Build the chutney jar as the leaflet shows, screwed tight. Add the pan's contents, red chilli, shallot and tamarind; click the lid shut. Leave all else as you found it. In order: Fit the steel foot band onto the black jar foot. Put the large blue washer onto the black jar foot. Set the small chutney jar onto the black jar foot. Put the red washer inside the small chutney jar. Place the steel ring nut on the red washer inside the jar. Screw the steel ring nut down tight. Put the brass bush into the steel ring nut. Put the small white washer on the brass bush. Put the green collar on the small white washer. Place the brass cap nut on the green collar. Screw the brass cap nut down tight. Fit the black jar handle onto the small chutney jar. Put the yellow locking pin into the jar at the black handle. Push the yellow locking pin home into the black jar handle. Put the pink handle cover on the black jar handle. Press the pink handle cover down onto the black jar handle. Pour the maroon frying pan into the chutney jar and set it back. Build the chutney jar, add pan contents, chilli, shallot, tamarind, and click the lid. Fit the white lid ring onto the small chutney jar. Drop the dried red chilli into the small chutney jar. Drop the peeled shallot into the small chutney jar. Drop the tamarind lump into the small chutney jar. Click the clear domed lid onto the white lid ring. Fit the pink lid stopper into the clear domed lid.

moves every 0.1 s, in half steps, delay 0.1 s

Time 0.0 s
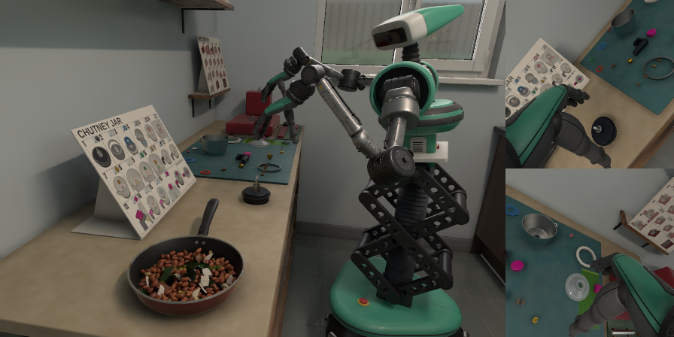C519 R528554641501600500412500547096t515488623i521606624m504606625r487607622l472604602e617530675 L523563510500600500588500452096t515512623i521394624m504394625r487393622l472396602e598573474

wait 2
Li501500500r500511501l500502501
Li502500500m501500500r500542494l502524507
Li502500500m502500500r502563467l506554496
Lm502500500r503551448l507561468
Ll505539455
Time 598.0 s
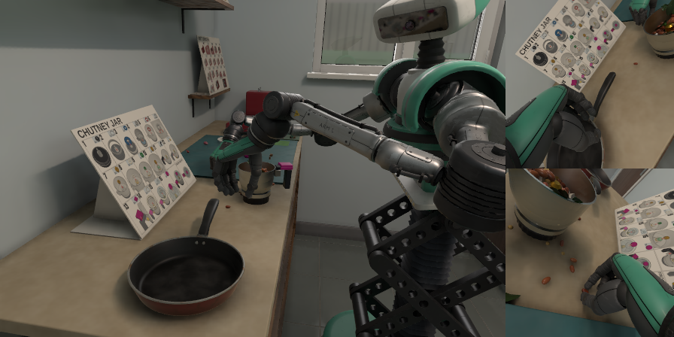C519 R481610534498600501460500408000t515536624i516558625m507543574r490540566l478539559e571567563 L498573426500600500581500442024t515473624i521434625m504434626r488433621l472431609e576540354

hold
R500498500i500500501
hold
R500494500
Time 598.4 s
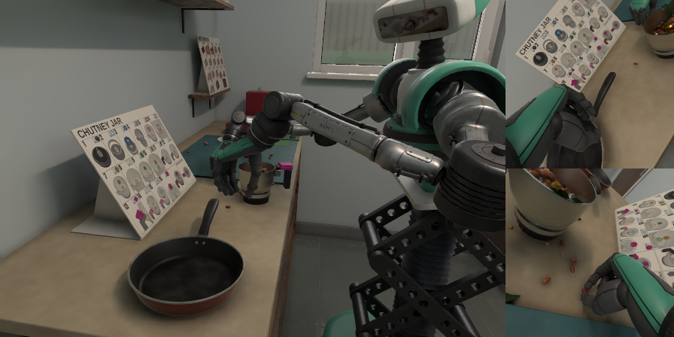C519 R481610534498600501460500408000t515536624i516558626m507543574r490540566l478539559e571567563 L498573426500600500581500442024t515473624i521434625m504434626r488433621l472431609e576540354

R502490500
R502486500i500499499
R500486500
R500482498
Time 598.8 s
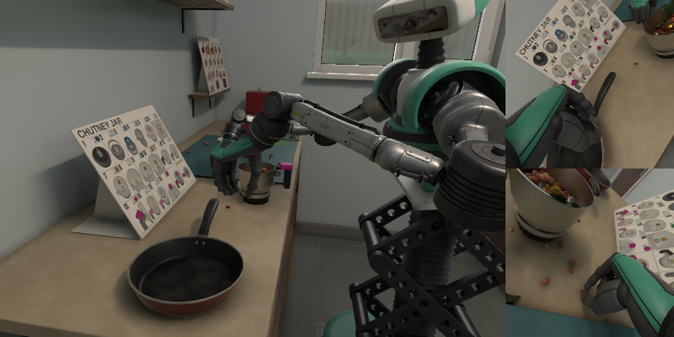C519 R482608534498600501460500408000t515536624i516557626m507543574r490540566l478539559e571567563 L498573426500600500581500442024t515473624i521434625m504434626r488433621l472431609e576540354

R500482498
hold
R500496500
hold
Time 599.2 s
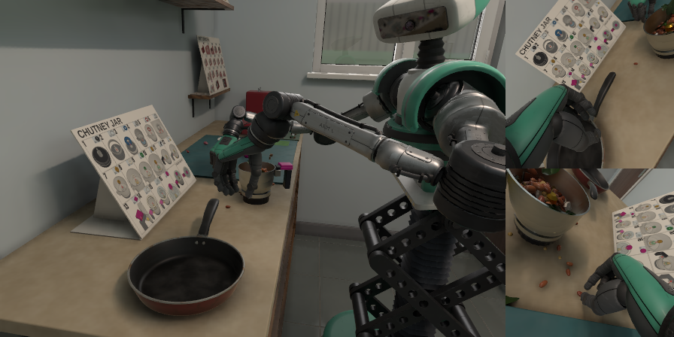C519 R481605534498600501460500408000t515536624i516557625m507543574r490540566l478539559e571566563 L498573426500600500581500442024t515473624i521434625m504434626r488433621l472431609e576540354

hold
hold
hold
hold
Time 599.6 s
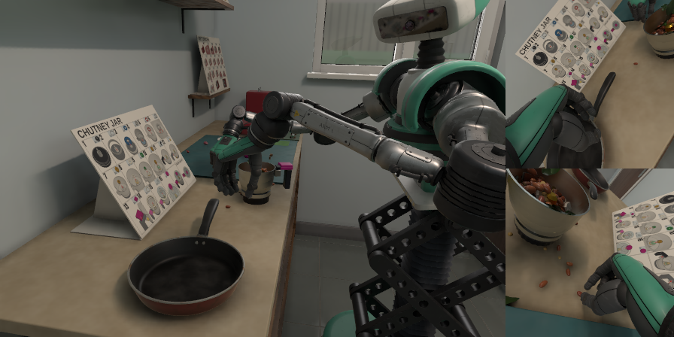C519 R481605534498600501460500408000t515536624i516557625m507543574r490540566l478539559e571566563 L498573426500600500581500442024t515473624i521434625m504434626r488433621l472431609e576540354

hold
hold
hold
hold
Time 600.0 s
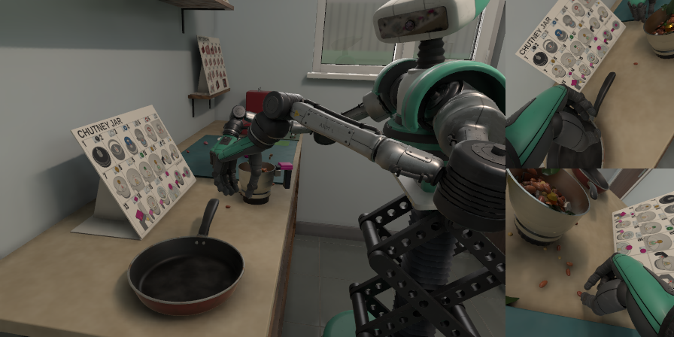C519 R481605534498600501460500408000t515536624i516557625m507543574r490540566l478539559e571566563 L498573426500600500581500442024t515473624i521434625m504434626r488433621l472431609e576540354

hold
hold
hold
hold
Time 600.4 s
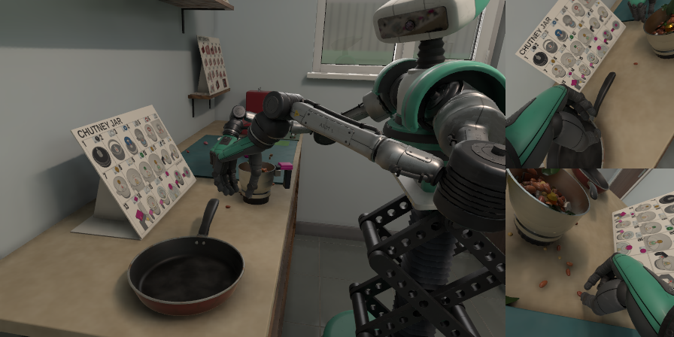C519 R481605533498600501460500408000t515536624i516557625m507543574r490540566l478539559e571566563 L498573426500600500581500442024t515473624i521434625m504434626r488433621l472431609e576540354

hold
hold
hold
hold
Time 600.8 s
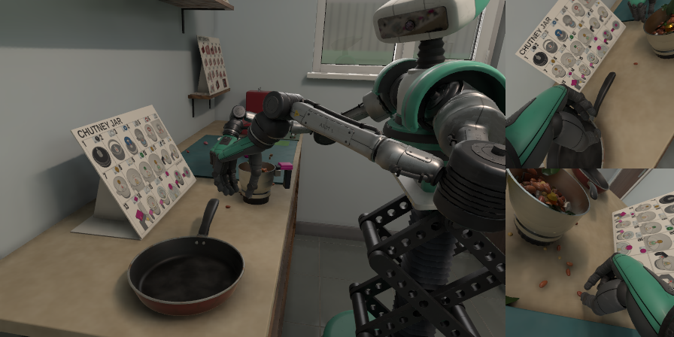C519 R481605533498600501460500408000t515536624i516557625m507543574r490540566l478539559e571566563 L498573426500600500581500442024t515473624i521434625m504434626r488433621l472431609e576540354

hold
hold
hold
hold
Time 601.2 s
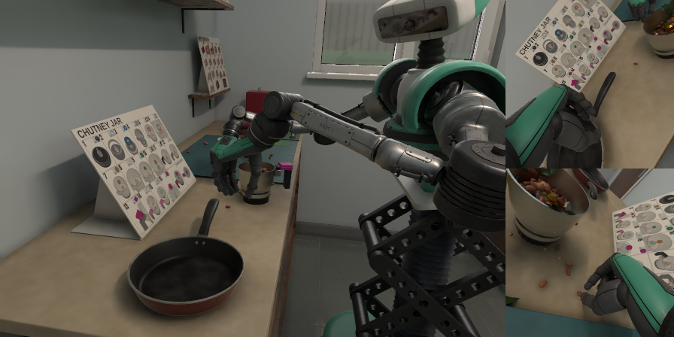C519 R481605534498600501460500408000t515536624i516557625m507543574r490540566l478539559e571566563 L498573426500600500581500442024t515473624i521434625m504434626r488433621l472431609e576540354

hold
hold
hold
hold
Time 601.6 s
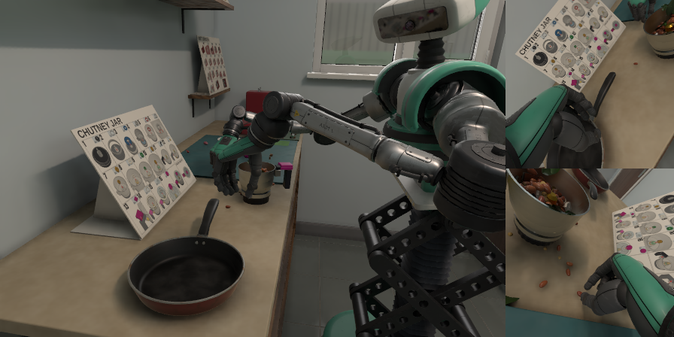C519 R481605534498600501460500408000t515536624i516557625m507543574r490540566l478539559e571566563 L498573426500600500581500442024t515473624i521434625m504434626r488433621l472431609e576540354

hold
hold
hold
hold
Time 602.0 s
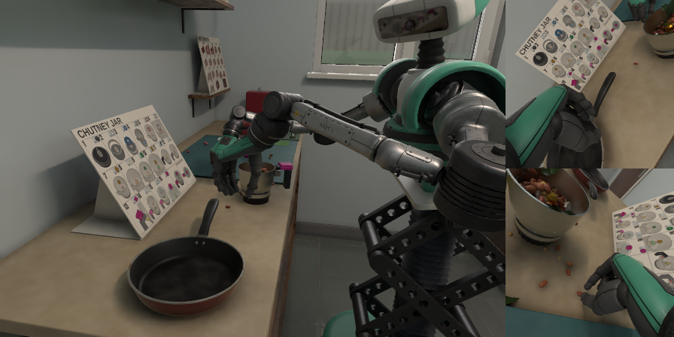C519 R481605534498600501460500408000t515536624i516557625m507543574r490540566l478539559e571566563 L498573426500600500581500442024t515473624i521434625m504434626r488433621l472431609e576540354

hold
hold
hold
hold
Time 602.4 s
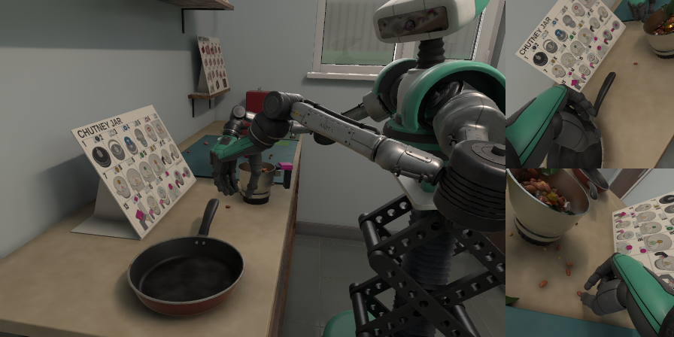C519 R481605534498600501460500408000t515536624i516557625m507543574r490540566l478539559e571566563 L498573426500600500581500442024t515473624i521434625m504434626r488433621l472431609e576540354

hold
hold
hold
hold
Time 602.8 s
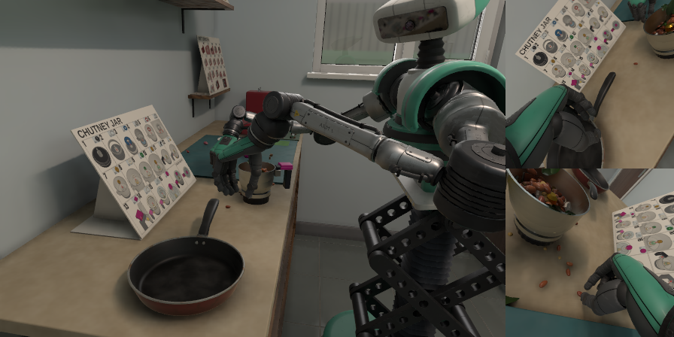C519 R481605534498600501460500408000t515536624i516557625m507543574r490540566l478539559e571566563 L498573426500600500581500442024t515473624i521434625m504434626r488433621l472431609e576540354

hold
hold
hold
hold
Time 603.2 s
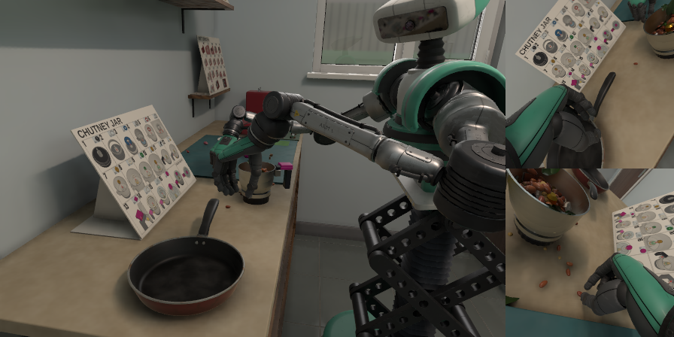C519 R481605534498600501460500408000t515536624i516557625m507543574r490540566l478539559e571566563 L498573426500600500581500442024t515473624i521434625m504434626r488433621l472431609e576540354

hold
hold
hold
hold
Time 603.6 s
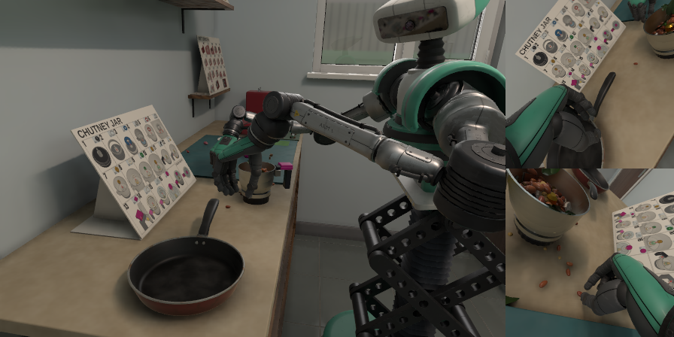C519 R481605534498600501460500408000t515536624i516557625m507543574r490540566l478539559e571566563 L498573426500600500581500442024t515473624i521434625m504434626r488433621l472431609e576540354

hold
hold
hold
hold
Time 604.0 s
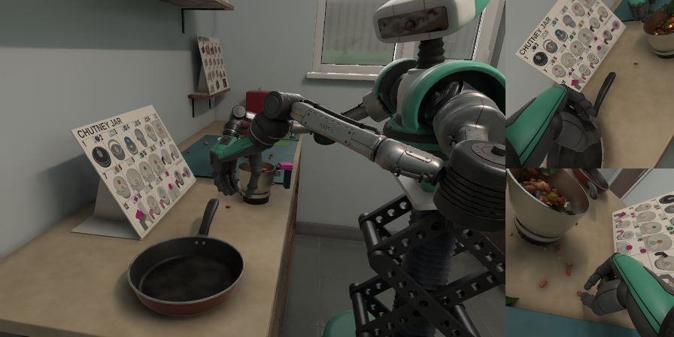C519 R481605534498600501460500408000t515536624i516557625m507543574r490540566l478539559e571566563 L498573426500600500581500442024t515473624i521434625m504434626r488433621l472431609e576540354

hold
hold
hold
hold
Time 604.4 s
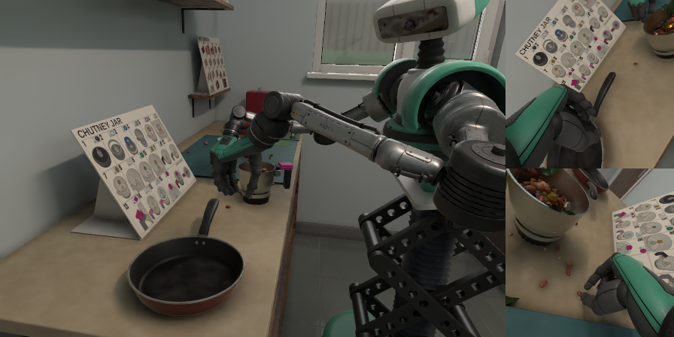C519 R481605534498600501460500408000t515536624i516557625m507543574r490540566l478539559e571566563 L498573426500600500581500442024t515473624i521434625m504434626r488433621l472431609e576540354

R494500502500492500500i500499500
R488502505500484498500t500503500i500496500
R482504505500480498500
R480506504500478498500t500503500i501495500
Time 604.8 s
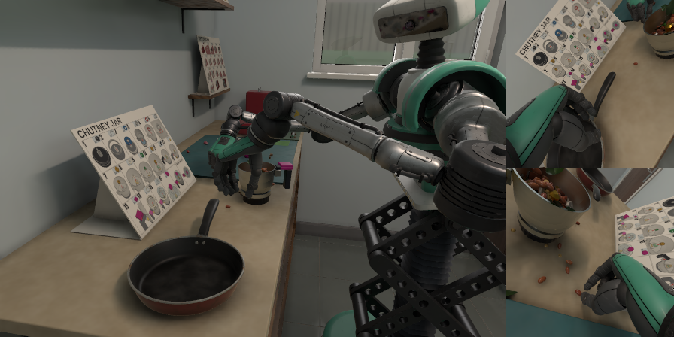C519 R480605534499600500467500406000t515538624i516555626m507543574r490540566l478539559e568564562 L498573426500600500581500442024t515473624i521434625m504434626r488433621l472431609e576540354

R484506503500480498500t500503501
R488506503500486500500t500503501
R496510502t500503500
R500510500500498500500t501505498i501493498m500500499r500500499l500500499
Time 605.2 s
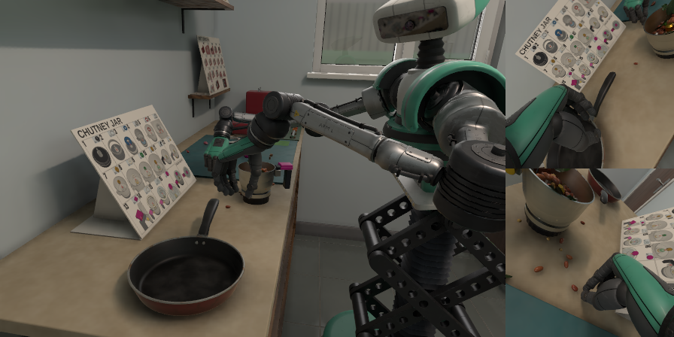C519 R477607535500600500479500402000t515540625i517552626m507543574r490540566l478539559e561557556 L498573426500600500581500442024t515473624i521434625m504434626r488433621l472431609e576540354

R502512500t500504498i500494498m500500497r500501498l500501498
R500510500t500505498r500500497
R500508500m500500497r500500497l501501498
Rt500504499i500498500r500500499l501500499
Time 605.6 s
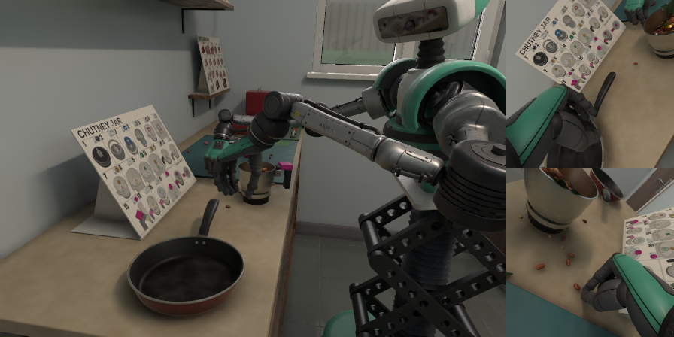C519 R477610535500600500479500402000t515539625i517550625m507543572r490540563l478540558e561557555 L498573426500600500581500442024t515473624i521434625m504434626r488433621l472431609e576540354

Ri500499500m499500500
Rt501506498i501496499
Rm500500499r499501499l500500499
R502500502
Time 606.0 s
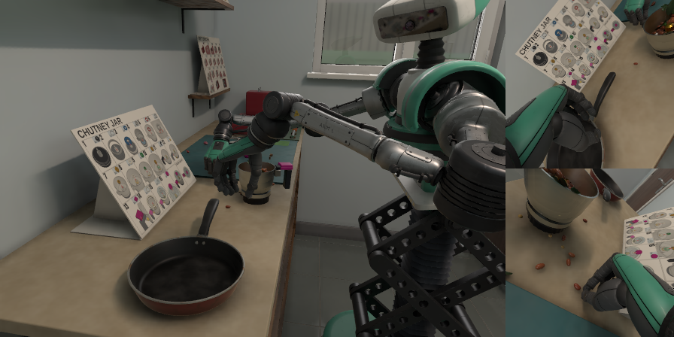C519 R477610535500600500479500402000t515540624i517552626m506543571r491540563l479540557e561557555 L498573426500600500581500442024t515473624i521434625m504434626r488433621l472431609e576540354

R506500500m501500498r500501498
R512500497l500500499
R516502497t500505498m500500499r500500499
R518502497i501494498
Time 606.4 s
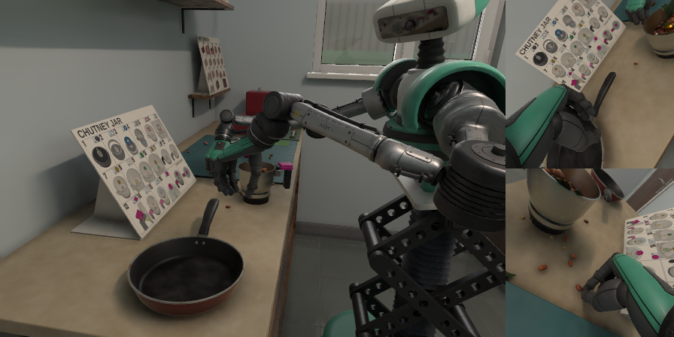C519 R479610534500600500479500402000t515540624i517551626m507543569r490541561l479540555e562558556 L498573426500600500581500442024t515473624i521434625m504434626r488433621l472431609e576540354

R522504496t501507498i501492497m500500498r500500499l500500499
R524504496
R528502494r500501499
R530504494i501494498m500501499l501501499
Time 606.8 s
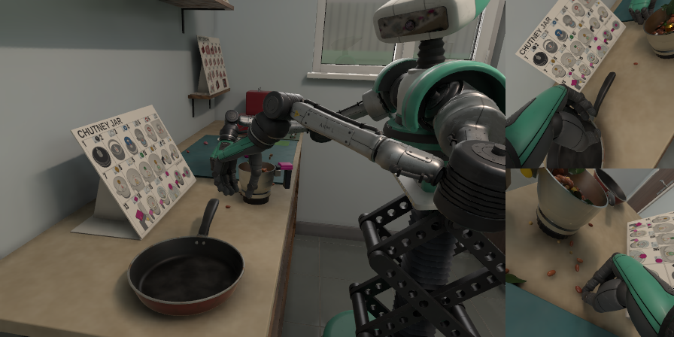C519 R483610533500600500479500402000t513539624i517548625m507544567r490541560l478540555e566563559 L498573426500600500581500442024t515473624i521434625m504434626r488433621l472431609e576540354

R530504494t502509498r500500499
R528502496
R526502494
R522504494
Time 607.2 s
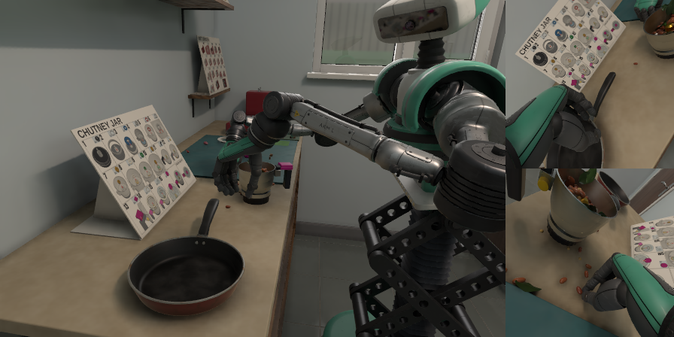C519 R489610532500600500479500402000t513540625i517549625m507544566r490542559l479541554e572568563 L498573426500600500581500442024t515473624i521434625m504434626r488433621l472431609e576540354

R514504497
hold
hold
hold
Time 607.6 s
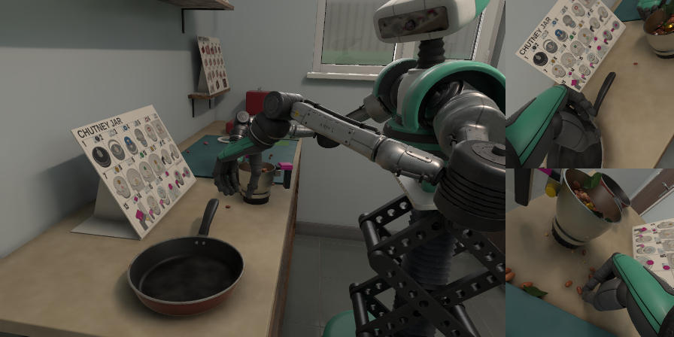C519 R491610532500600500479500402000t513540625i517549625m507544566r490541559l479541554e574569564 L498573426500600500581500442024t515473624i521434625m504434626r488433621l472431609e576540354

hold
hold
hold
hold
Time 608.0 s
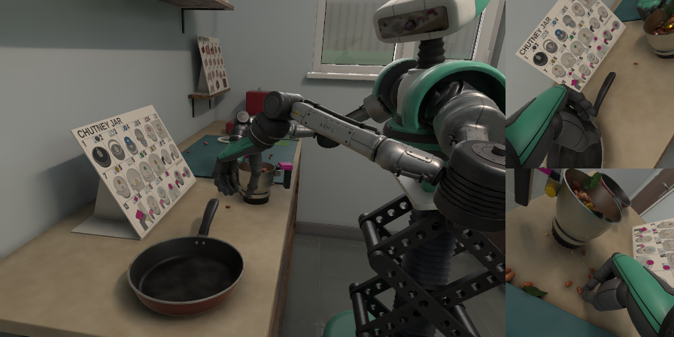C519 R491610532500600500479500402000t513540625i517550625m507544566r490541559l479541554e574569564 L498573426500600500581500442024t515473624i521434625m504434626r488433621l472431609e576540354

Rt502503499i499500500
Rt502502499m500499503r500500502l500499502
Rt502504499i500498500m500499504r500499504l500499503
Rt502507498i501494498m500500502r500500502l500499502
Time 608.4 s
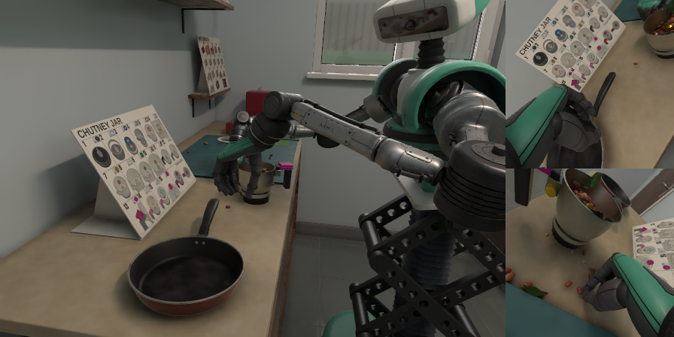C519 R491610532500600500479500402000t513540624i517552626m507544568r490541560l479540555e574569564 L498573426500600500581500442024t515473624i521434625m504434626r488433621l472431609e576540354

Rm500500499r500500499l500500499
Rt503508498i501493498m500500498
Ri502491497m500500498r499501498
Rl500501499
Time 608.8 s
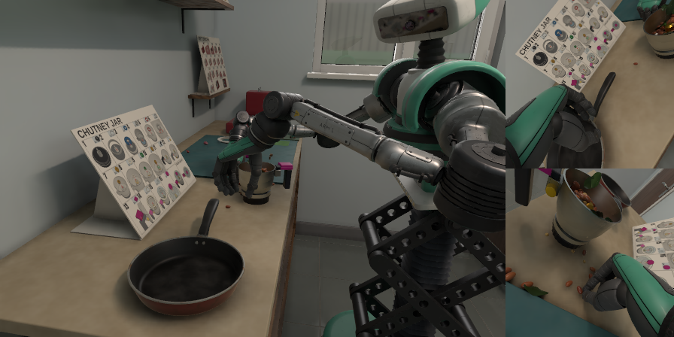C519 R491610532500600500479500402000t513541624i517551625m507544568r490541560l478540555e574569564 L498573426500600500581500442024t515473624i521434625m504434626r488433621l472431609e576540354

Ri501492497m500500499
Rm500500499r500500499
hold
hold
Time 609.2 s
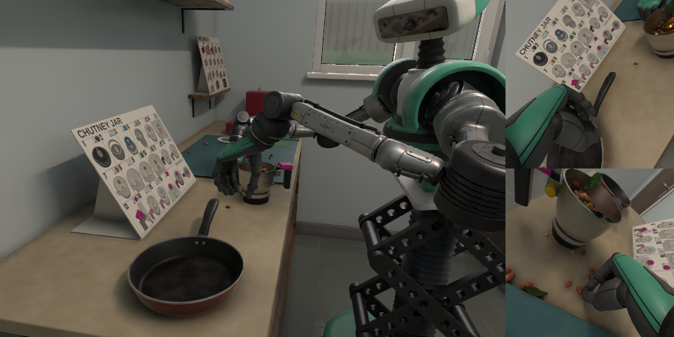C519 R491610532500600500479500402000t513540625i517549625m507544567r490542559l478541554e574569564 L498573426500600500581500442024t515473624i521434625m504434626r488433621l472431609e577540354

Rt503502500i500502501m500500502r500499502l501499501
Rm500500504r500499504l501499503
Rt502502500m500500505r500499505l501499504
Rt503507498i501495498r500500503
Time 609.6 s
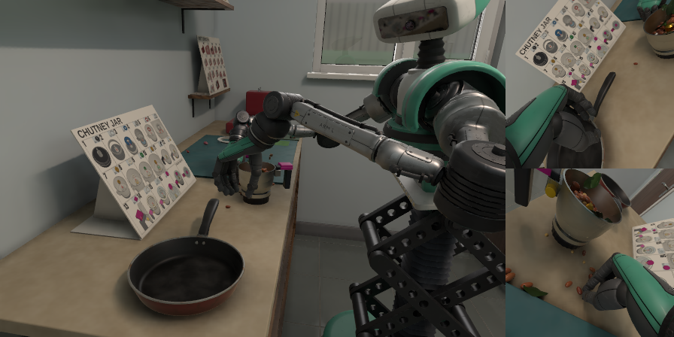C519 R491610532500600500479500402000t513540625i517552626m507544569r490541562l479540556e574569564 L498573426500600500581500442024t515473624i521434625m504434626r488433621l472431609e576540354

Rm499500500r500500499l501500500
Rt502505498i500496499m500500498l500500498
Rt502501499i500502500m500499500r500500499l500500499
Rm500500502r500500502l500500502
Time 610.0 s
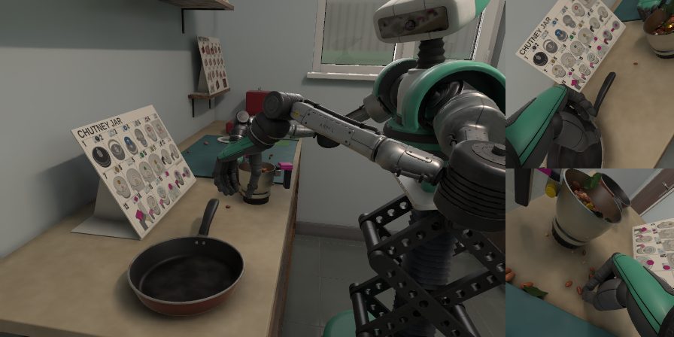C519 R491610532500600500479500402000t513540625i517550625m506544570r490541562l479540556e574569564 L498573426500600500581500442024t515473624i521434625m504434626r488433621l472431609e576540354

Rt502503499i501500500m500500503r500500503
R500502500t502504499i500499499r500500502
Rm500500501
Rm500500499r500500499l500500499
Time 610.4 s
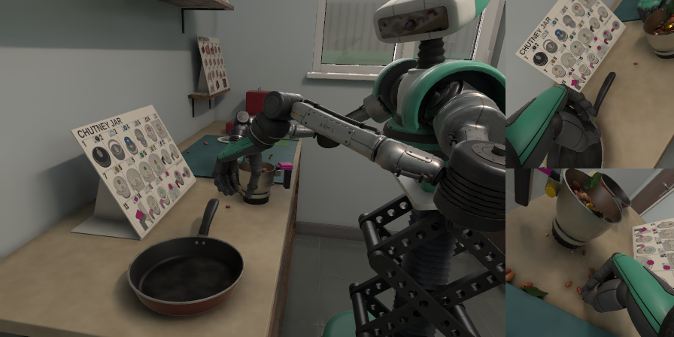C519 R491610532500600500479500402000t513540624i518550625m506543573r490541565l479540559e574569564 L498573426500600500581500442024t515473624i521434625m504434626r488433621l472431609e576540354

Rt502503499i500501500m500500499
Rr500499500l501500500
Rm500500501r500500501l501500501
hold
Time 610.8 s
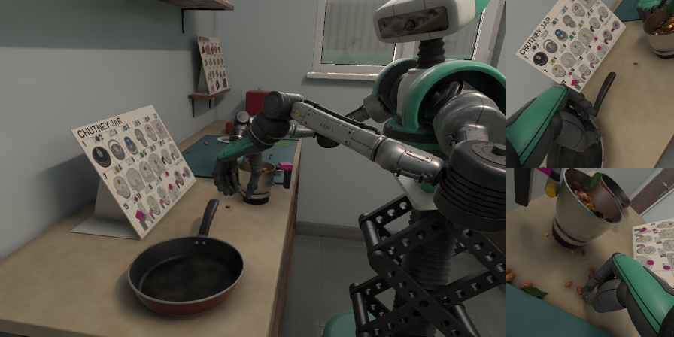C519 R491610532500600500479500402000t513539624i518549625m506544572r490540564l479540558e574569564 L498573426500600500581500442024t515473624i521434625m504434626r488433621l472431609e576540354

Rm500500501
Rm500500499r500500499l500500499
hold
hold
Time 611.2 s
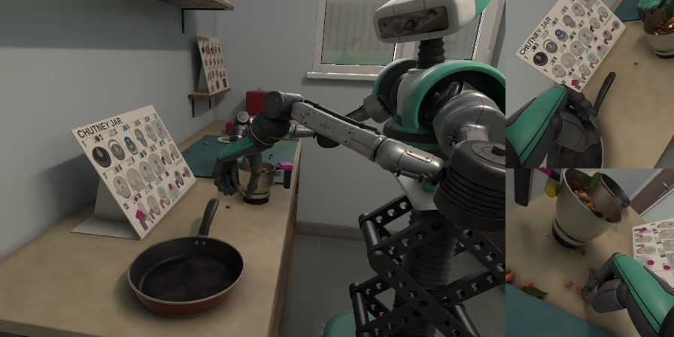C519 R491610532500600500479500402000t513539624i518549625m506544573r490540564l479540558e574569564 L498573426500600500581500442024t515473624i521434625m504434626r488433621l472431609e576540354

hold
Ri501501500
hold
hold
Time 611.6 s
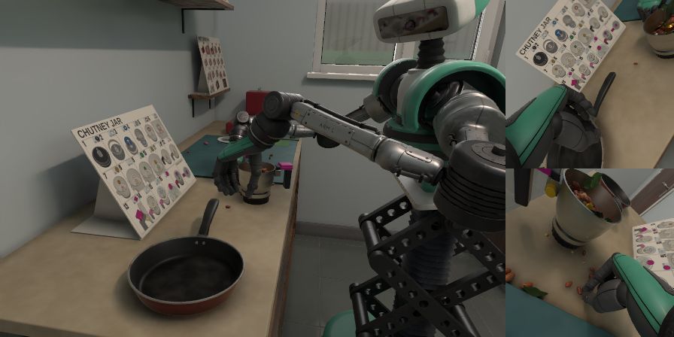C519 R491610532500600500479500402000t513539624i518549625m506543572r490540564l479540558e574569564 L498573426500600500581500442024t515473624i521434625m504434626r488433621l472431609e576540354

hold
Rm500500499
Rr500500499
Rl500500499
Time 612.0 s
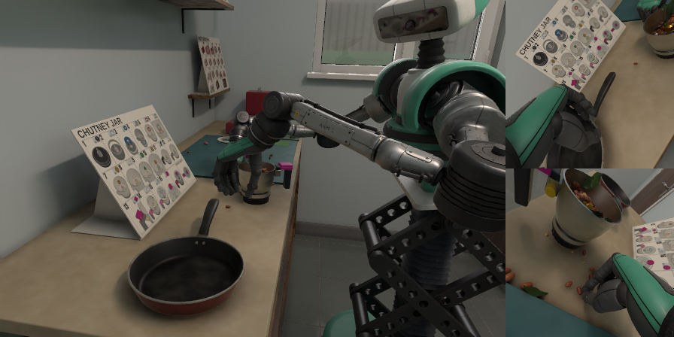C519 R491610532500600500479500402000t513539624i519549625m506544571r490540564l479540558e574569564 L498573426500600500581500442024t515473624i521434625m504434626r488433621l472431609e576540354

hold
hold
hold
hold
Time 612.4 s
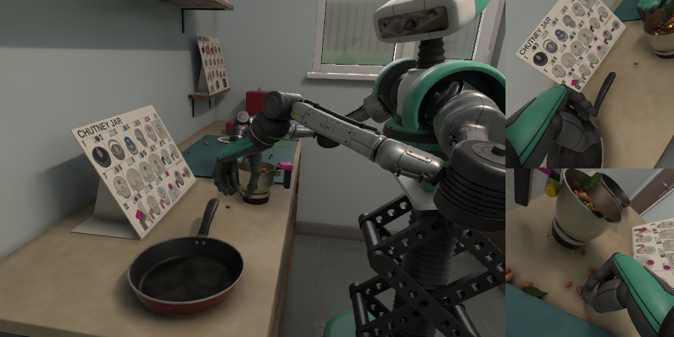C519 R491610532500600500479500402000t513539624i519549625m506543571r490540563l479540557e574569564 L498573426500600500581500442024t515473624i521434625m504434626r488433621l472431609e576540354

hold
Rt501503499
hold
hold
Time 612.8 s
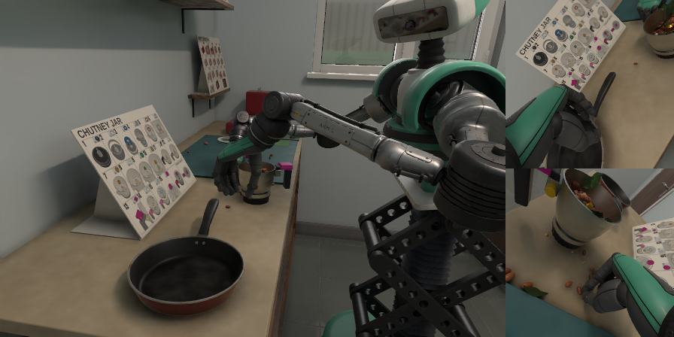C519 R491610532500600500479500402000t513539624i519549625m506543571r490540563l479540557e574569564 L498573426500600500581500442024t515473624i521434625m504434626r488433621l472431609e576540354

hold
Rm500500499
Rr500501499
hold
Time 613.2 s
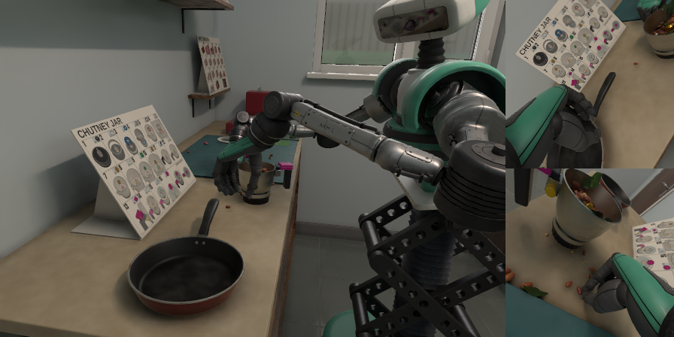C519 R491610532500600500479500402000t513539624i519549625m506544571r490540563l479540557e574569564 L498573426500600500581500442024t515473624i521434625m504434626r488433621l472431609e576540354

Lt500502501i500496501m500499500
Rt501503499l500500499 Lt499516502i500480500m500489501r500495501l500499500
Lt500539498i500459494m500467498r499482501l499489500
Rt501504498 Lt500553486i500452487m500452491r499461496l497471495
